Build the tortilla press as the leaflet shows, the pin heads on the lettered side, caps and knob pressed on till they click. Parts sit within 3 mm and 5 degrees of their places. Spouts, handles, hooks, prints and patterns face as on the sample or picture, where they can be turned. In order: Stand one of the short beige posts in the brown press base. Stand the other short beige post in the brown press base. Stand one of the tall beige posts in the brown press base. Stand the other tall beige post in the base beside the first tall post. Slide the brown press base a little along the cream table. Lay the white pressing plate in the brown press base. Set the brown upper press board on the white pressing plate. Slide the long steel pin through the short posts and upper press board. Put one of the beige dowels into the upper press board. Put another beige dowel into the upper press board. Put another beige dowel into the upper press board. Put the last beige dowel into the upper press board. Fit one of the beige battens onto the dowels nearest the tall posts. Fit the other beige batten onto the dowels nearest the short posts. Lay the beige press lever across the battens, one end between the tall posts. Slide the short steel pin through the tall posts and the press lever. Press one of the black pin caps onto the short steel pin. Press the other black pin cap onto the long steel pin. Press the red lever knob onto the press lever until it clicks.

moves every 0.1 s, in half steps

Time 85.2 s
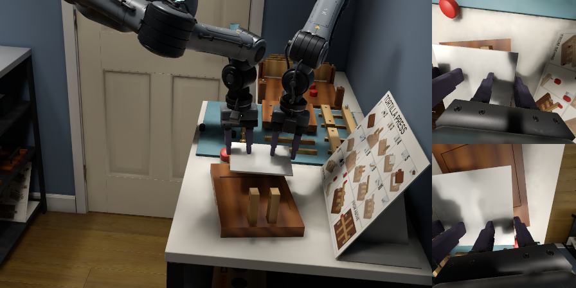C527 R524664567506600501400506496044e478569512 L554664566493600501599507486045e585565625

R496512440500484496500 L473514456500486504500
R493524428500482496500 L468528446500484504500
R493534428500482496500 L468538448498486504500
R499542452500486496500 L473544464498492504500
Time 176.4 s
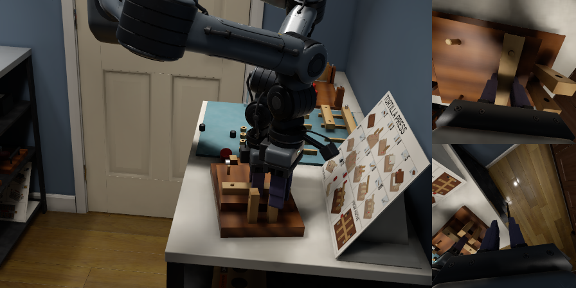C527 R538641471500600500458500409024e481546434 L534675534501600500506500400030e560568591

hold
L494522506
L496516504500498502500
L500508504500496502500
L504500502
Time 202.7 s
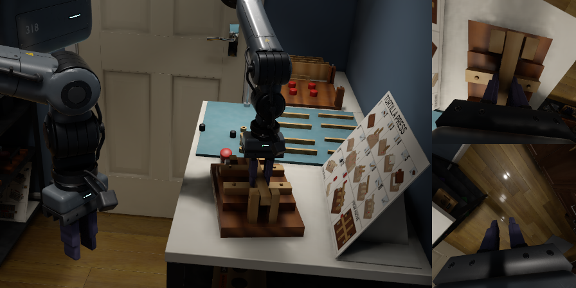C527 R451641427500600500442500419024e388546401 L536668533500600500401500490025e518560592

L500504500
hold
hold
L500502502500500500514
hold
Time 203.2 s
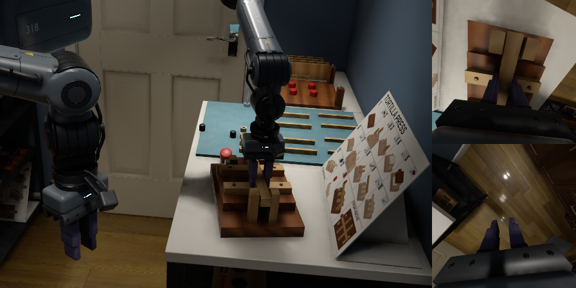C527 R451641427500600500442500419024e388546401 L536668533500600500400500490025e518560592

hold
hold
hold
hold
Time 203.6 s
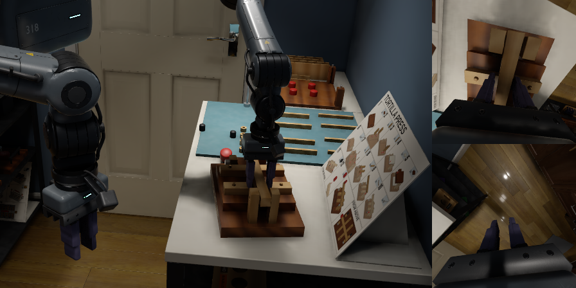C527 R451641427500600500442500419024e388546401 L536669533500600500401500490039e518560593

L500492498
L500476500
L500456502
L502438504500498500500
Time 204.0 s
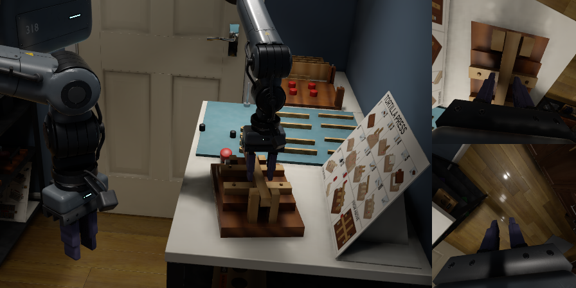C527 R451641427500600500442500419024e388546401 L536662533500600500401500490039e518557594

L509442517504490500500
L519466545508478497500
L525490564512470495495
L529502570514466493500
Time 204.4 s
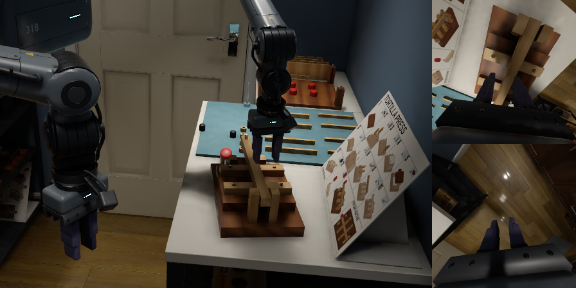C527 R451641427500600500442500419024e388546401 L540655543503600507404504472039e518552600

L531508568512466493500
L529510570512466493500
L529508572511466491500
L529508570511466489500
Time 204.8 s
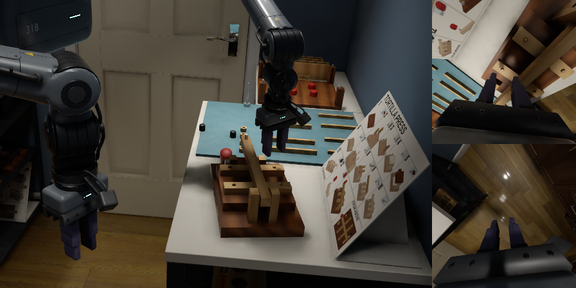C527 R451641427500600500442500419024e388546401 L547657559506599516415513449034e518553605

L525508568511466489500e497496518
L521508569511468487500e497500520
L519508569511468487500e497504520
L513508571511468487500
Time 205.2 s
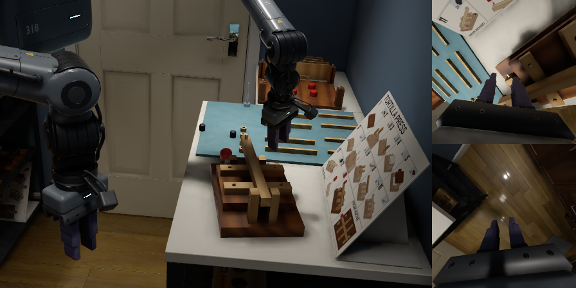C527 R451641427500600500442500419024e388546401 L551659575509596526432525431034e517554610

L509506570511468485500
L505508570509468485500
L503508568509468483500
L501508568509468483500
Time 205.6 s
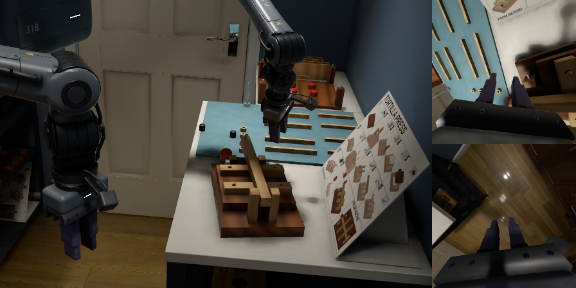C527 R451641427500600500442500419024e388546401 L552660588513593535452536420034e516555617

L497508568509468483500
L497508570509470481500
L499508568509470481500
L499506568509470481500
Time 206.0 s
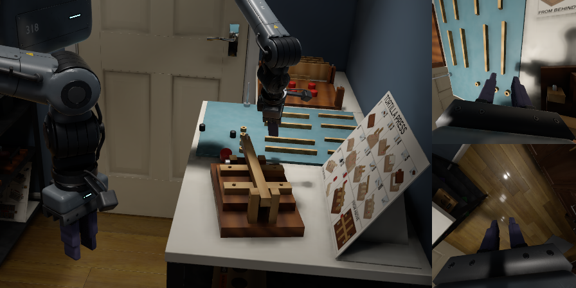C527 R451641427500600500442500419024e388546401 L552662605516588545482547414034e513557623

L499506568509470479500
L499508568507470479500
L499508568506472477500
L499506570506472477500e490502523
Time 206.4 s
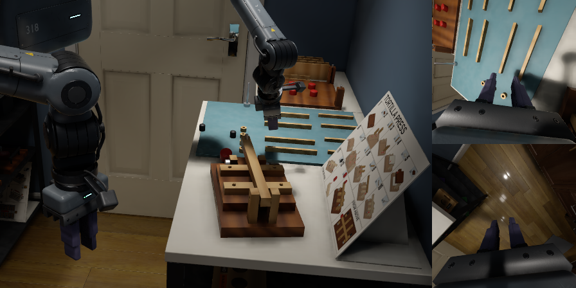C527 R451641427500600500442500419024e388546401 L552664621519582553510553415034e511559630

L499506568506472477500
L501506566506472475500
L497508568506474475500
L497506568506474473500
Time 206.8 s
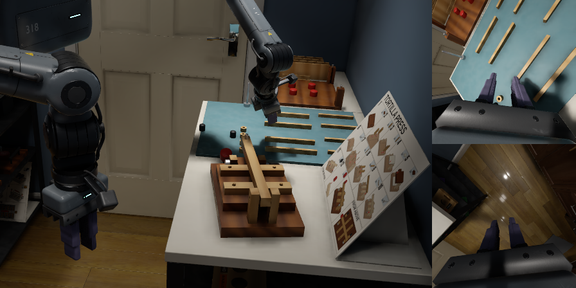C527 R451641427500600500442500419024e388546401 L552665636522576561537552423034e508560635

L495506569506474473500
L491506567506476473500
L487506569506476473500
L483506567504476472500
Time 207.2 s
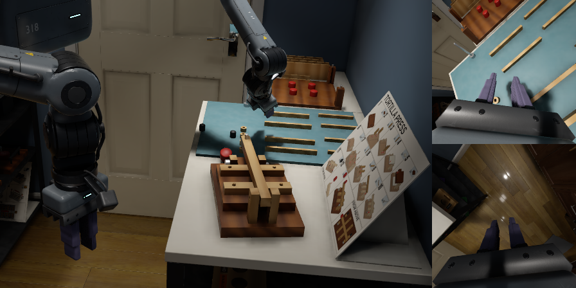C527 R451641427500600500442500419024e388546401 L549667651524568569561545435034e505563640

L481506568504478472500
L475506568504478472500
L473506566504478470500
L469506566504480470500
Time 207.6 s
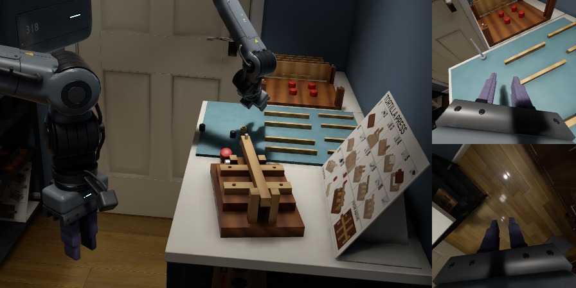C527 R451641427500600500442500419024e388546401 L544668666527560575580530448034e500564646

L467506567504480470500
L469506566504480470500e472516528
L469506566504482470500e468516530
L467506569504484468500e472510526
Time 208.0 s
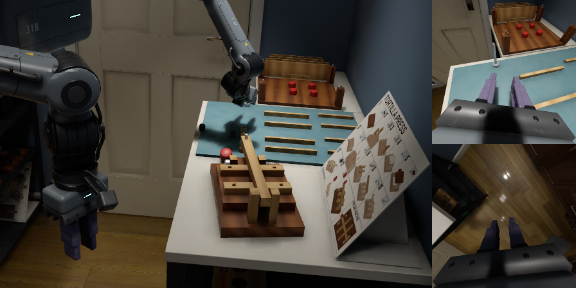C527 R451641427500600500442500419024e388546401 L536670681528552581591511461034e494567653

L477512568502486474500e481506517
L493520565503490482500e491508509
L506522556501496490500e492510505
L509520539e488512507
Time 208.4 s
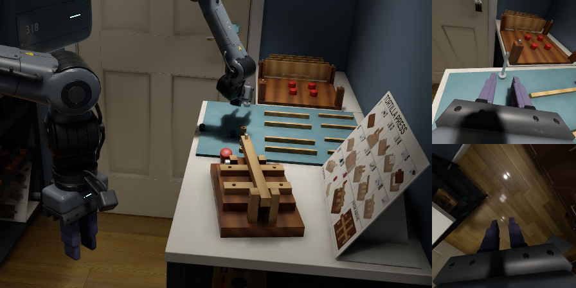C527 R451641427500600500442500419024e388546401 L535674695529547583594500467034e491569655

L508512524
hold
hold
L500500500
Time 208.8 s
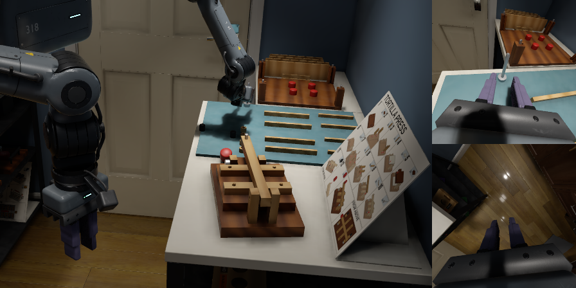C527 R451641427500600500442500419024e388546401 L536675697530547583594500467034e490570656

hold
L500502506
L503508514
L506514526
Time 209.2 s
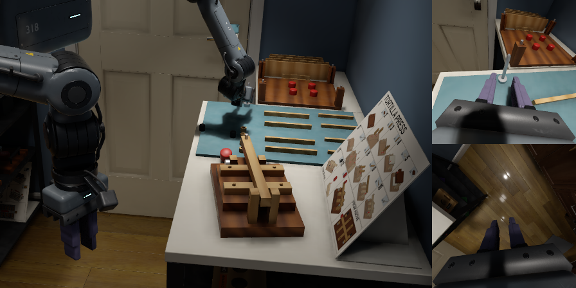C527 R451641427500600500442500419024e388546401 L537676699530547583594500467034e490570656

L509520535
L511522535
L510516527
L507510518
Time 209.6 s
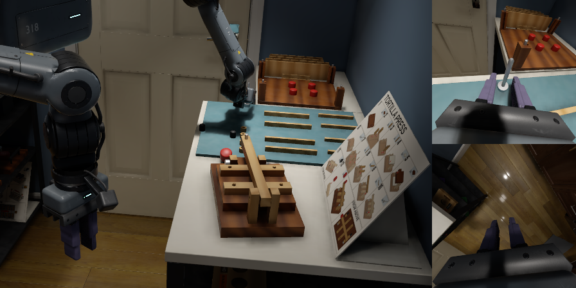C527 R451641427500600500442500419024e388546401 L539680706530547583594500467034e491574654

hold
hold
L500500498500500500466
hold
L500500500
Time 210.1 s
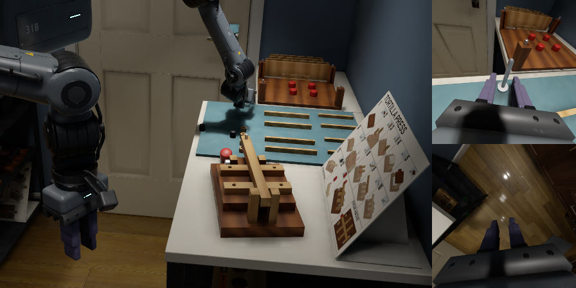C527 R451641427500600500442500419024e388546401 L539680706530547583594500466033e491574654

hold
hold
hold
hold
hold
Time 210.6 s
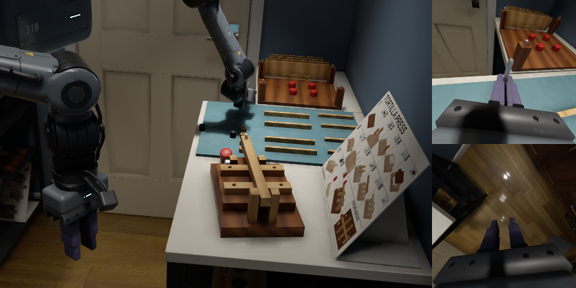C527 R451641427500600500442500419024e388546401 L539680707530547583594500466007e491574654

L498484500
L500466498e482470527
L507446489498500502500e475460536
L516438475496500506500
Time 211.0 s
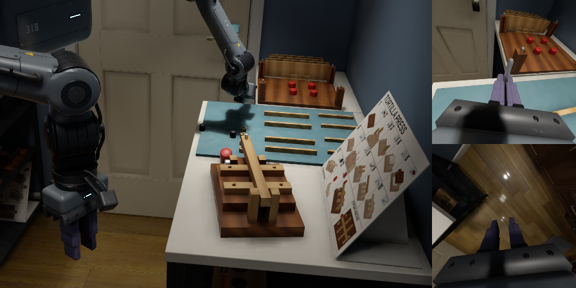C527 R451641427500600500442500419024e388546401 L539673705529548583594501466007e488569659

L530446450495502512500
L543460427493504517500
L548468414491504519500
L548470412491504521500
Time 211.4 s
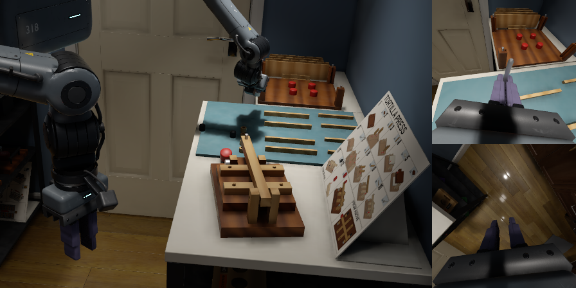C527 R451641427500600500442500419024e388546401 L548663691525556579593509464007e489564659

L548472412491504521500
L548472412491504519500e545496455
L548470412491506519500e545490453
L546472410489506521500
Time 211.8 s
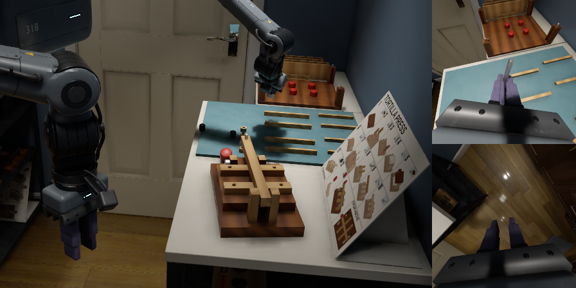C527 R451641427500600500442500419024e388546401 L558657671519564574589521459007e498563649

L535476405487506521500
L527480400487508521500e544486439
L519484398488508523500e543474435
L510488395486508523500e543470429
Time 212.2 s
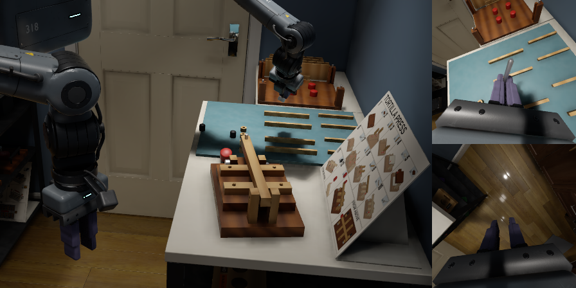C527 R451641427500600500442500419024e388546401 L564652649512574566582531451007e507560636

L498494396486510523500e537468431
L490496394486510523500e528472438
L486500393484510523500e524482440
L482502393482510523500e520486444
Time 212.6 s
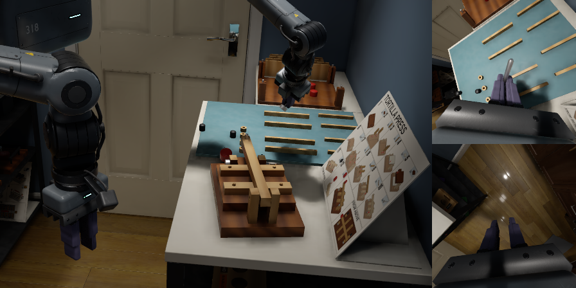C527 R451641427500600500442500419024e388546401 L563651628504581558573537443007e514554622

L480502395482512523500e518484445
L482502393481512521500e516484441
Re498498500 L482502393481512521500e513482433
L482502393481512521500e509486431
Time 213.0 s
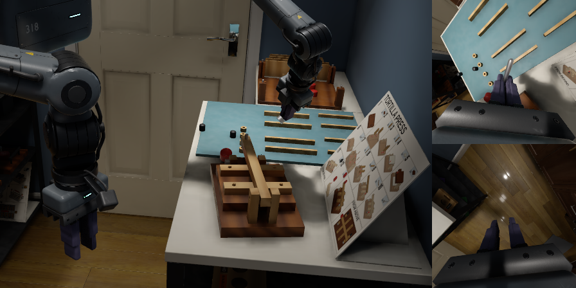C527 R451641427500600500442500419024e388545401 L559652601493589545559540430007e517550609

L480502393481512519500e506496439
L482502391481512519500e506504439
L478502395481512519500e504506440
L476500395479512520500e500502440
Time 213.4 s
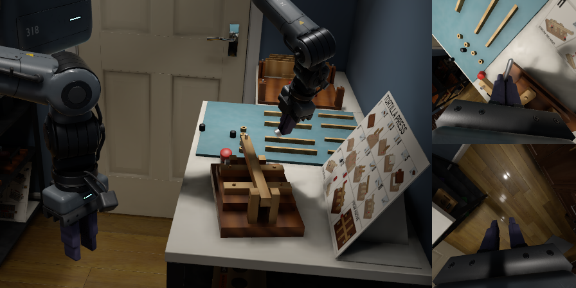C527 R450641427500600500442500419024e388546401 L554652578482593533545538419007e518551595

L472502396479512518500e498500444
L459506401479514518500e497504456
Re498504500 L451506403479512516500e496506470
L447506408481512515500
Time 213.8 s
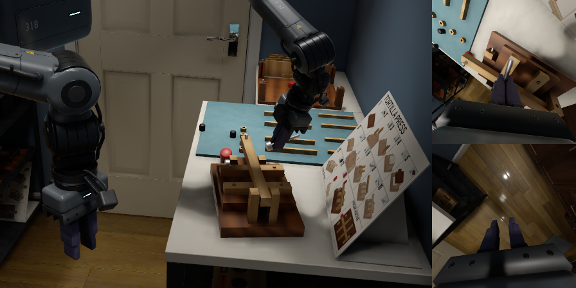C527 R451641427500600500442500419024e388545401 L547653558474594522534530411007e517551584

L436508414481512515500
L430508417481510513500
L426512423481510511500
L422510423481510511500
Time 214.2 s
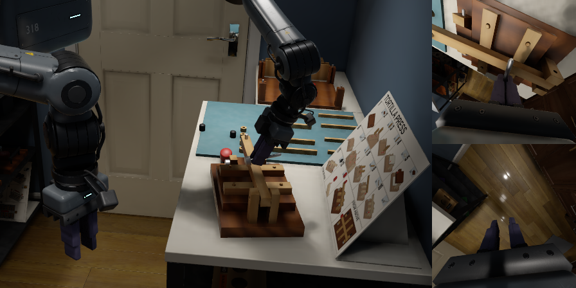C527 R451641427500600500442500419024e388546401 L530656536465593510522519404007e517554582

L422508425481508511500
L422510425481508511500
L425512427481510511500
L431516431483510511500
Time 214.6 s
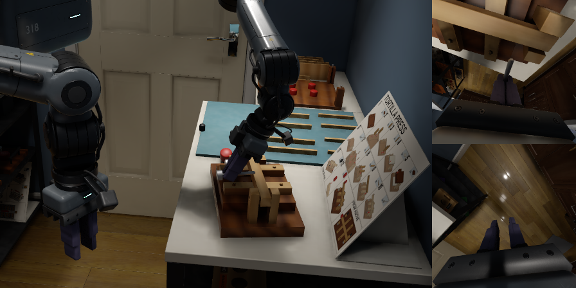C527 R451641427500600500442500419024e388546401 L513658520457590500513506401007e516559580

L458532449486506507500
L488546471492504505500
L507544489496502502500
L514532497
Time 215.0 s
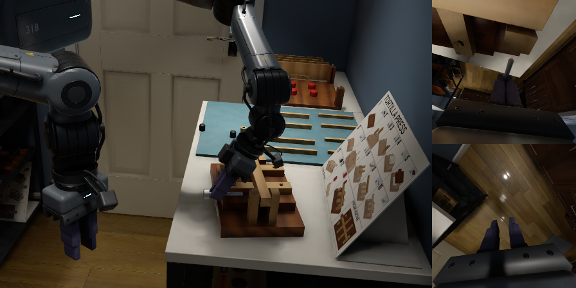C527 R451641427500600500442500419024e388546401 L508666512453588496510500400007e514566574

L512516503
L504506502
hold
hold
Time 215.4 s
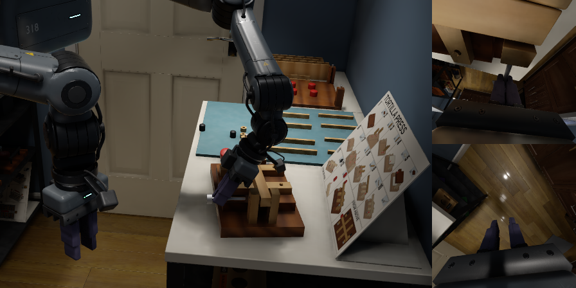C527 R451641427500600500442500419024e388546401 L510669512453588495510500400007e514568573

L508496501
L518494501
L522496500
L522498502
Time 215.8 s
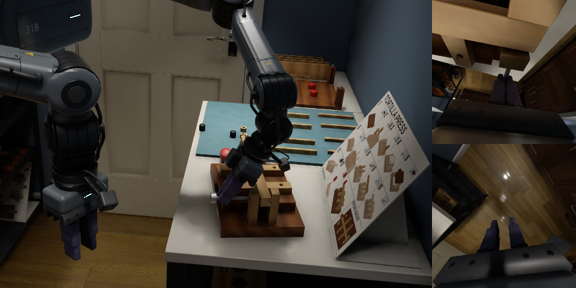C527 R451641427500600500442500419024e388546401 L513668512453588495510500400007e513567572

L528500504
L534498504
L532498504
L528498502
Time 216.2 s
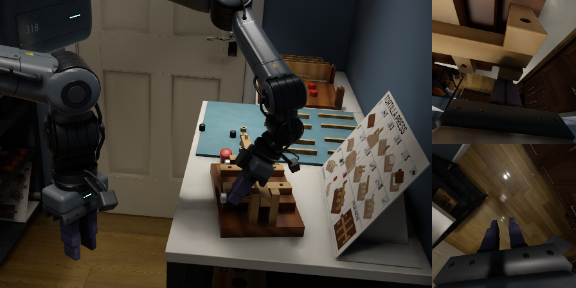C527 R451641427500600500442500419024e388546401 L519668513453588495510500400007e512567568

L518496501
hold
hold
L504498500500500498510
L504498500500500498507
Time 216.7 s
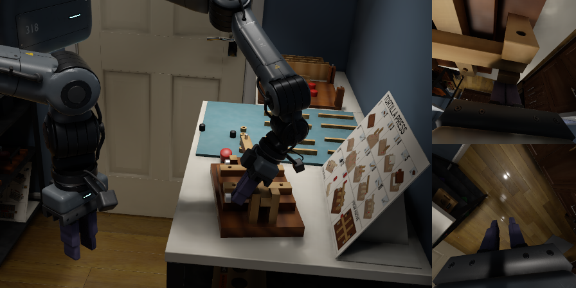C527 R451641427500600500442500419024e388546401 L521668513453588495510500400007e512567567

hold
hold
L498494500
L496480500500500496500
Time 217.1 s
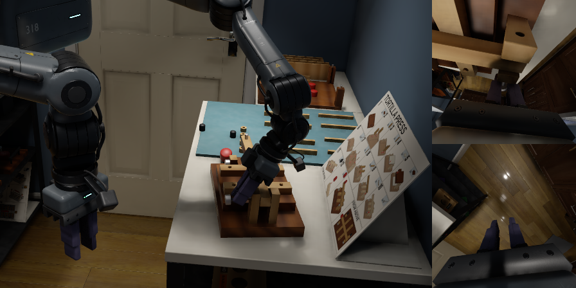C527 R451641427500600500442500419024e388546401 L521667513453588495510500400014e512567567

L492470501501500490500
L482470499503500480500
L472478498504500472500
L470492498504500468500
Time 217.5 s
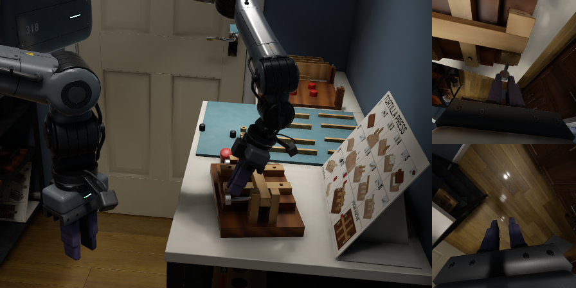C527 R451641427500600500442500419024e388546401 L517661513467594497510500400014e515561576

L470502496504500468500
L470504496504500468500
L472514496502500468500
L476530498502500472500
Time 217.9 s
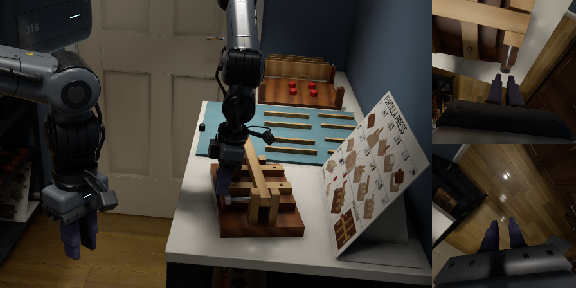C527 R451641427500600500442500419024e388546401 L511663512491600499510500400014e516559578

L490536501503500482500
L514530501501500492500
L532518504
L540508505
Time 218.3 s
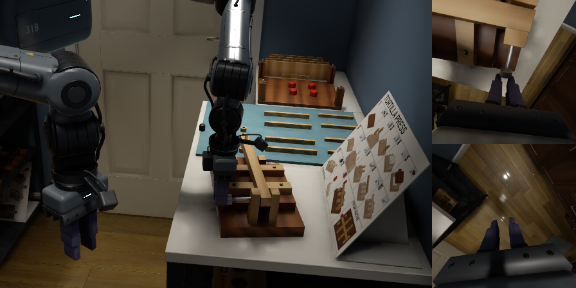C527 R451641427500600500442500419024e388546401 L512669512500600500510500400014e515562576

L544500505
L542498505
L534498504
L524500502
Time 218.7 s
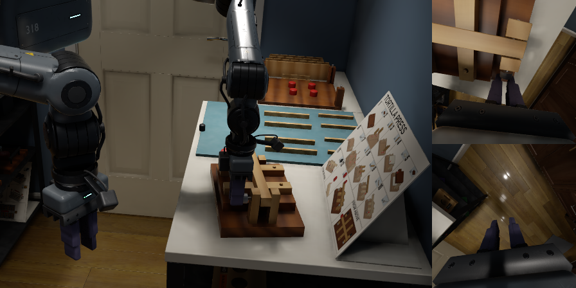C527 R451641427500600500442500419024e388546401 L521669514500600500510500400014e515562576

L512500501
L504500500
hold
hold
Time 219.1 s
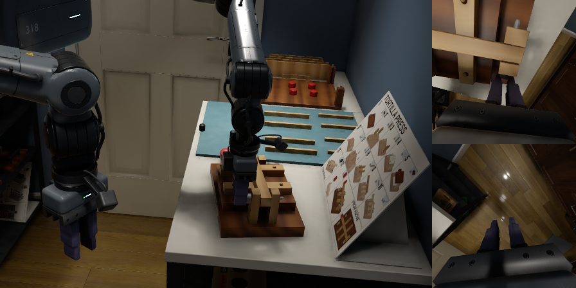C527 R451641427500600500442500419024e388546401 L523669514500600500510500400014e515562576

L496492500
L490482499500498498500e502484502
L490464499e504472502
L496450498
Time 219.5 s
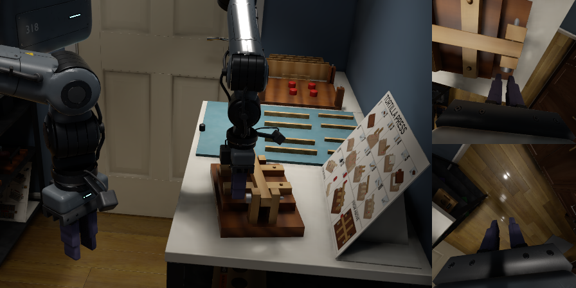C527 R451641427500600500442500419024e388546401 L521663513501600500511500401014e516558577

L500456500
L498470500
L498486498
hold
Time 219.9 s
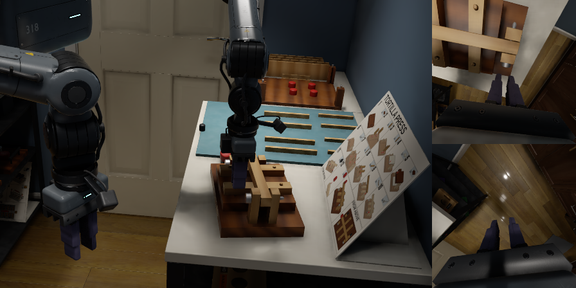C527 R451641427500600500442500419024e388546401 L521657513501600500511500401014e516554578

L500500500
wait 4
L502500500
hold
hold
